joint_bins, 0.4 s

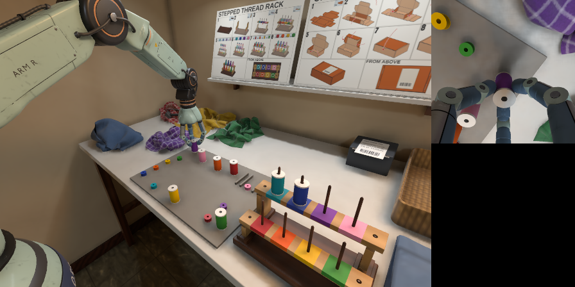R joints -18 52 68 -3 53 19, 586 191 846, 0 0 -100, 100 0 0, 25, tips 0 -19 147, 18 10 147, -18 11 147. Torso joints 274. Base. Camera 108 -431 1228, 62 64 -46, 69 -72 -8

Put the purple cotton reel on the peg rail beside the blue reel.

144 95 157 131 131 111 13 128 133 125 121 124 125 135 123 124 128 128 128 128
